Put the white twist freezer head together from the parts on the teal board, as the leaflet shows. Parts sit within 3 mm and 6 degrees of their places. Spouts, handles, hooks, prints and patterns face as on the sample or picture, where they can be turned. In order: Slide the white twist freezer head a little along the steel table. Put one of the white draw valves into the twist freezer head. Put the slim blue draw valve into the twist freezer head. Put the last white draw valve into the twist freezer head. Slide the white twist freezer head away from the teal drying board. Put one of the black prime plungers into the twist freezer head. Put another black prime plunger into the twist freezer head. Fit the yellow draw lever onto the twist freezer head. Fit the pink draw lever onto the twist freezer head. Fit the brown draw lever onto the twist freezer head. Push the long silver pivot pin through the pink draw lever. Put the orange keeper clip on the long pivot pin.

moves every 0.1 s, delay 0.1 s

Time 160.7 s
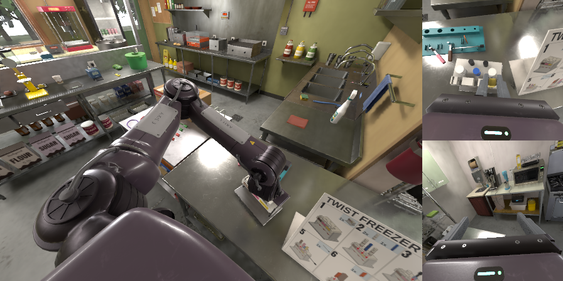C544 R637541134595526483477524406110e571483206 L563630316550579534556500417018e478547342 E540544

hold
L497498499
L494497497501499499500
L494498497
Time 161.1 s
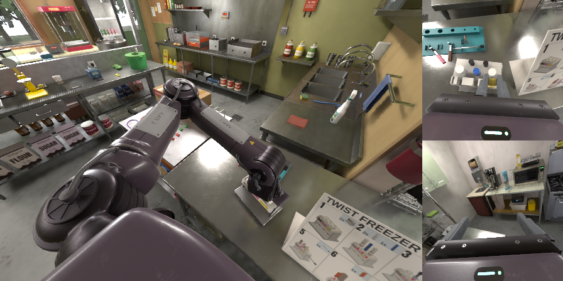C544 R637541134595526483477524406110e570483206 L562629316551579535557500418018e478547342 E540544

L496498498
hold
hold
hold
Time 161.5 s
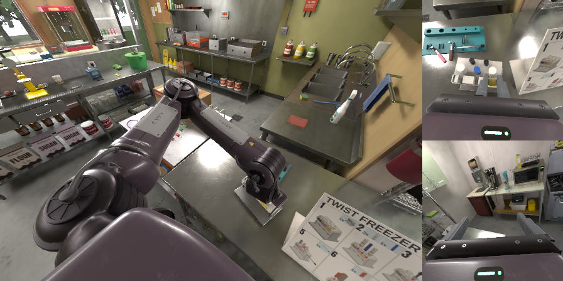C544 R637541134595526483477524406110e570483206 L561629316550579535557500418018e478547342 E540544

L499499500
hold
L501499501
L503499503
L504499503
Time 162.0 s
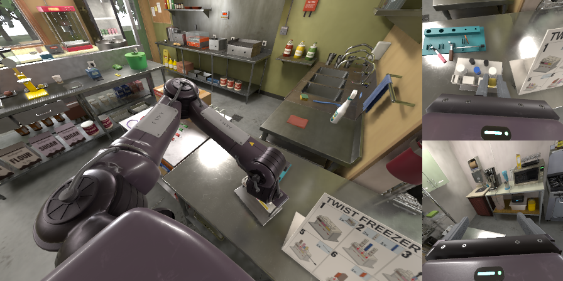C544 R637541134595526483477524406110e570483206 L562629316550579535557500418018e478547342 E540544

L504500503
L502500502
hold
L498500500
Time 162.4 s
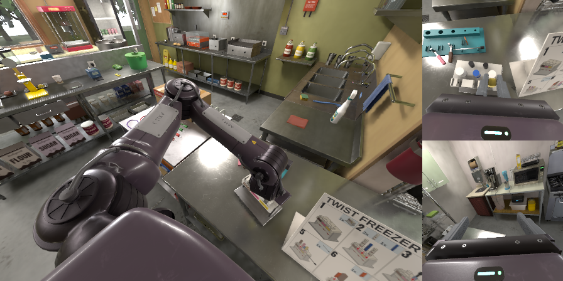C544 R637541134595526483477524406110e570483206 L564629317550579535557500418018e478547342 E540544

hold
hold
hold
L499499500500500500511
hold
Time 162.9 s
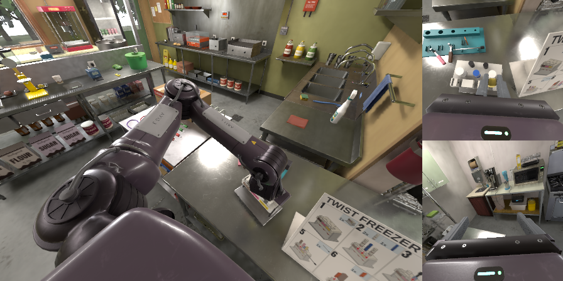C544 R637541134595526483477524406110e570483206 L564630317550579535557500418018e478547342 E540544

hold
hold
hold
L498500499
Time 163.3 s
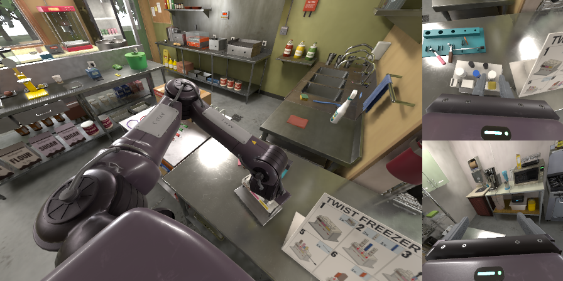C544 R637541134595526483477524406110e570483206 L564629317550579535557501418029e478547342 E540544

L496497498
L494492497
L491485495
L487480492
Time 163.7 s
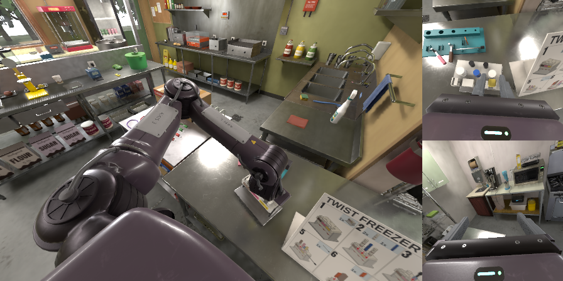C544 R637541134595526483477524406110e570483206 L563628317550579535557501418029e478546342 E540544

L486476491
L487474491e496479498
L488474498500498500500e495472496
L490477510500495500500e491474496
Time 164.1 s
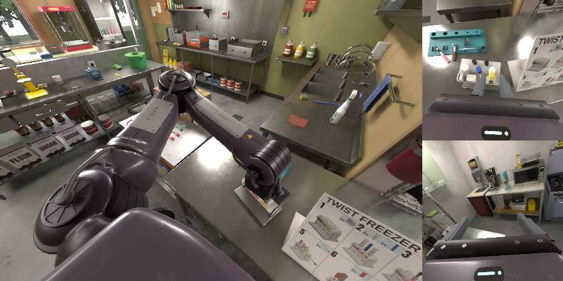C544 R637541134595526483477524406110e570483206 L558618313551579535557500418029e476540341 E540544

L492490524500492500500
L492510536500488500500
L492525543501486500500
L492530544501486500500
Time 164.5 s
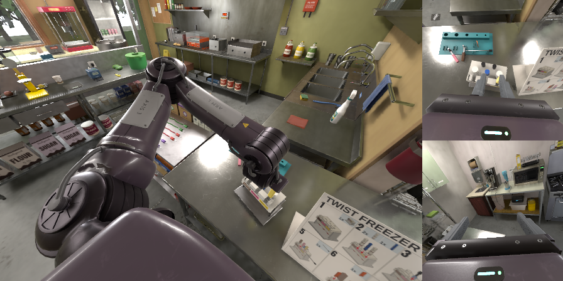C544 R637541134595526483477524406110e570483206 L555615323546579541566500425029e472535342 E540544

L492532542501486499500
L492533539501487499500
L491534538501488499500
L492534537501488499500
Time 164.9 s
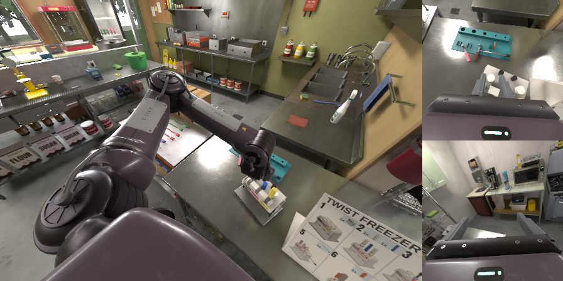C544 R637541134595526483477524406110e570483205 L552629341537578550580501440029e469543343 E540544

L492535537500488500500
L492535538500488500500
L493534538501488499500
L493534537501489499500
